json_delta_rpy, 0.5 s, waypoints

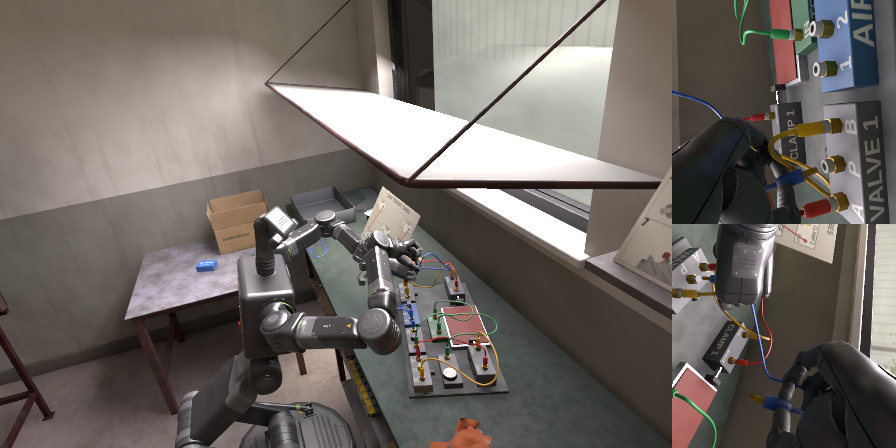R 569 -128 254, 65 -34 -68, 46 89 0, 1, tips 18 35 106, 21 57 109, 7 45 62, -10 44 55, -22 42 51. L 593 51 100, 62 39 -68, -53 85 0, 0, tips 18 -35 106, 19 -56 108, 7 -45 63, -10 -43 56, -22 -42 50. Base. Camera 65 -1259 1025, 18 89 -42, 96 -26 -13

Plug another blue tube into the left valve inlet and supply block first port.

{"right": {"position": {"x": 0.0, "y": -0.1, "z": 0.1}, "grip": 0.00, "thumb": {"thumb_x": 2.0, "thumb_y": 10.1, "thumb_z": -5.1}, "index": {"index_x": 0.0, "index_y": -11.4, "index_z": -7.5}, "middle": {"middle_x": 0.0, "middle_y": 0.0, "middle_z": -0.1}, "ring": {"ring_x": -0.2, "ring_y": -0.6, "ring_z": 0.6}, "little": {"little_x": -0.2, "little_y": -0.1, "little_z": 0.4}}, "left": {"position": {"x": 0.9, "y": -0.5, "z": -7.6}, "thumb": {"thumb_x": 2.5, "thumb_y": -21.8, "thumb_z": -14.0}, "index": {"index_x": 5.3, "index_y": 19.9, "index_z": -14.9}, "middle": {"middle_x": 0.0, "middle_y": 0.0, "middle_z": -0.1}, "ring": {"ring_x": -0.5, "ring_y": 0.5, "ring_z": 0.5}, "little": {"little_x": 0.4, "little_y": 0.0, "little_z": 0.0}}, "base": {"forward": -0.1, "left": 0.0, "turn_left": 0.0}}
